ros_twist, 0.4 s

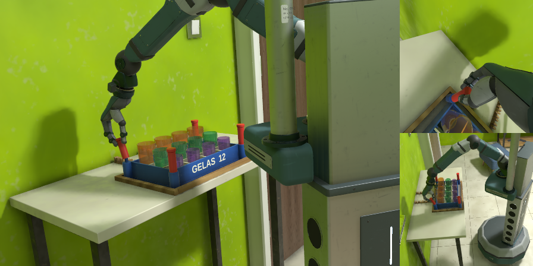R 441 489 121, -24 -17 -96, 68 67 -29, 14, tips 13 34 124, 22 61 125, 4 65 126. Base. Camera -848 504 411, 96 -19 -22, -22 -97 -8

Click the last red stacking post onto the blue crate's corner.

twist: {linear: {x: -0.016, y: -0.020, z: -0.006}, angular: {x: 0.40, y: -0.31, z: -0.03}}
gripper: {position: 0.000}
thumb: {thumb_x: 0.000, thumb_y: 0.000, thumb_z: 0.000}
index: {index_x: 0.000, index_y: 0.000, index_z: 0.000}
middle: {middle_x: 0.000, middle_y: 0.000, middle_z: 0.000}
cmd_vel: {linear: {x: 0.000, y: 0.000}, angular: {z: 0.000}}
